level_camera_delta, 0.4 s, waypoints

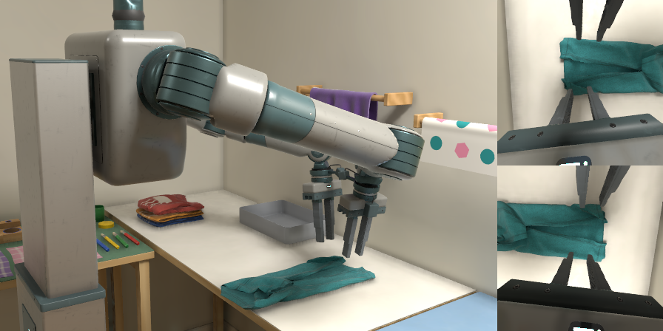R 291 538 1454, -12 99 12, 87 5 49, 34. L 231 539 1578, 7 99 -15, -73 -5 -68, 35. Base. Camera 631, 0 20 98, 100 -1 0

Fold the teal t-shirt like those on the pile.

R528512525501491499500 L521510498499518497500 B500500500
